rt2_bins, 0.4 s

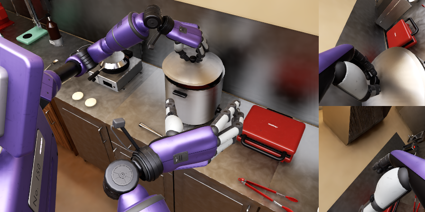R 653 45 691, 45 88 -18, 89 -44 10, 168, tips 26 -19 216, 37 182 218, 7 183 219, -22 184 213, -49 181 180. L 815 674 390, 23 27 -94, -91 39 -11, 34, tips 27 -53 217, 38 -114 220, 7 -114 219, -21 -109 213, -48 -112 191. Camera 440 -517 1317, 10 68 -72, 98 -20 -5

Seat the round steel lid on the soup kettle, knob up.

0 128 128 128 128 128 128 0 128 128 128 128 128 128 128 128 128 128 128 128 128 128 128 133 127 127 128 128 129 226 128 128 128 128 128 128 128 128 128 128 128 128 128 128 128
